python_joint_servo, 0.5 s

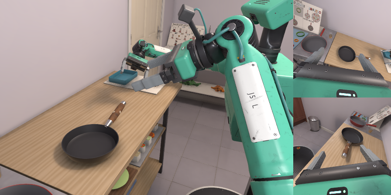R joints 71 48 -59 99 -53 65 -79, 588 -107 199, -7 89 -45, 87 28 40, 110. L joints 44 83 16 135 89 -89 -132, 417 388 406, 87 -11 -48, -6 -99 12, 110. Torso joints 569. Base. Camera 313 868 588, 18 -88 -45, -97 -23 5
right.servo_j([1.238, 0.833, -1.036, 1.725, -0.923, 1.133, -1.383])
right.gripper.move(0.110)
left.servo_j([0.765, 1.448, 0.274, 2.363, 1.550, -1.558, -2.309])
left.gripper.move(0.110)
torso.move(0.569)
base.move(0.000, 0.000, 0.000)

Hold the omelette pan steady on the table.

right.servo_j([1.216, 0.849, -1.041, 1.722, -0.894, 1.094, -1.294])
right.gripper.move(0.082)
left.servo_j([0.678, 1.360, 0.254, 2.377, 1.440, -1.549, -2.327])
left.gripper.move(0.080)
